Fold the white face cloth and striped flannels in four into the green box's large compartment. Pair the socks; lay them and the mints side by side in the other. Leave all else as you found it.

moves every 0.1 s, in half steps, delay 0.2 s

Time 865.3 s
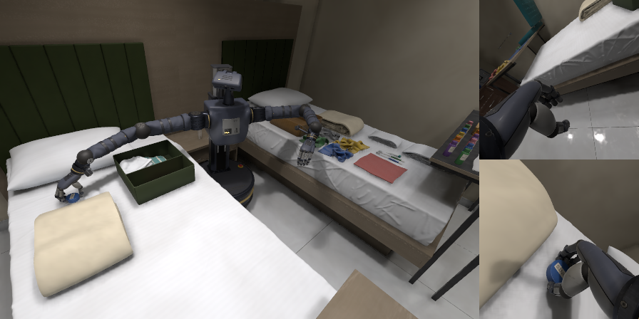C534 R305705456497600497426495432047t516514624i521575626m504578625r488571621l472572609e369651541 L602678528492598485546517587040t515481624i521425625m504426625r488425621l473423609e625640634

R501446502e498452501 L501448502e500452500
R500442500e498452501 L500442500e500450500
R500450500e500454500 L500450500e499454498
R500458503e500456500 L500458500e500458500
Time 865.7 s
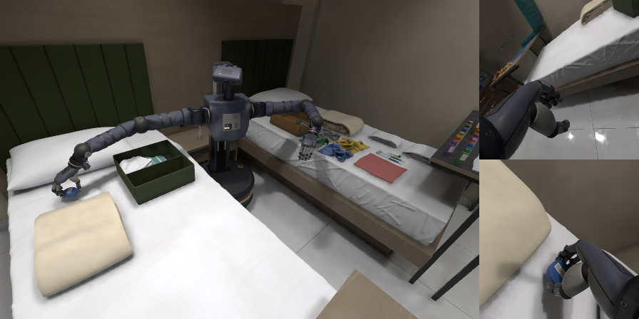C534 R305695456497600497426495432047t516514624i521574626m504578625r488571621l472572609e369642541 L602668528492598484546517587040t515481624i521425625m504426625r488425621l473423609e625632634

R500458500e502456499 L500460500e500458500
R500456500e502456499 L500458500e500456500
R500462500e502458499 L500464500e500458500
R500478500e500468497 L500476500e500468500
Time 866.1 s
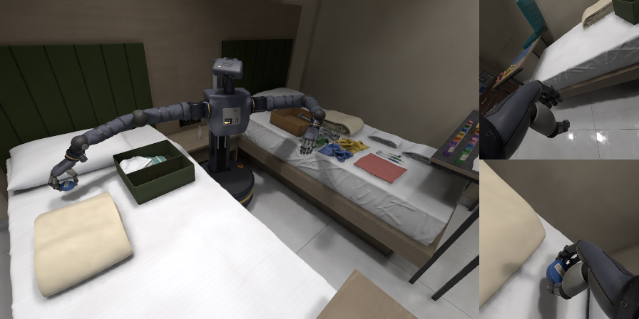C534 R305686457497600497426495433047t516514624i521574626m504578625r488571621l472572609e369632541 L602659528492598485546517587040t515481624i521425625m504426625r488425621l473423609e625622634

hold
hold
R500498500
hold
